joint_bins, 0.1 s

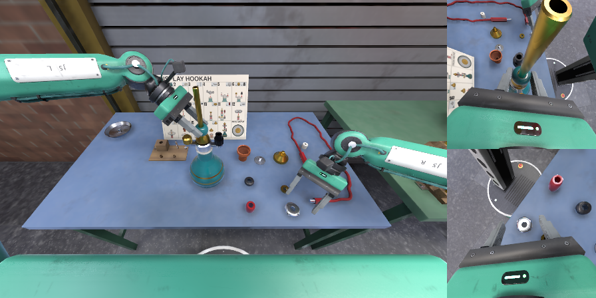R joints 86 75 -97 132 -63 77 -84, 326 -248 85, -40 41 -82, 71 70 0, 75. L joints 117 47 -110 114 -36 53 -58, 480 68 250, -19 -69 -70, -96 27 0, 40. Torso joints 474. Base. Head 0 48. Camera 132 -1 543, 67 0 -75, 0 -100 0

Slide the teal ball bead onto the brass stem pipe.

123 127 126 126 124 125 126 175 128 128 128 128 128 128 128 129 128 128 128 128 128 128
